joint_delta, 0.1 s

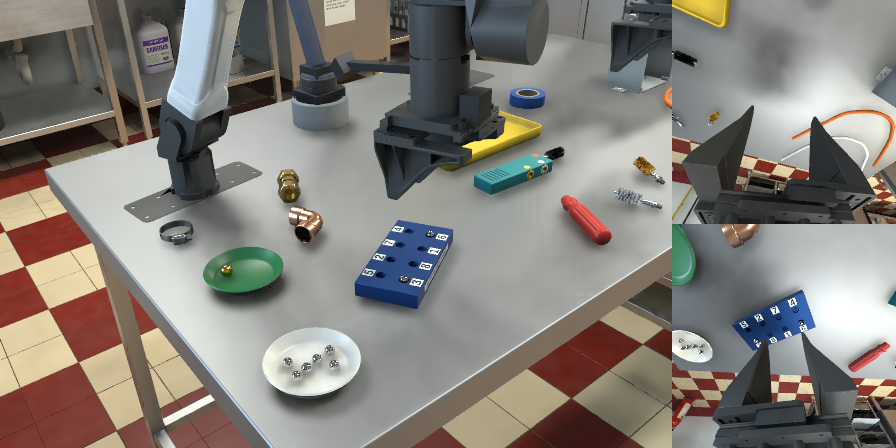R joints 12 24 81 73 90 3, 396 -226 96, 3 1 -100, -16 99 0, 44. L joints 0 23 79 77 89 3, 395 294 111, 2 -2 -100, -6 100 -2, 75. Camera 810 -697 413, -65 57 -51, 68 73 -5

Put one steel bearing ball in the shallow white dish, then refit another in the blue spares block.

R537510519460502497486
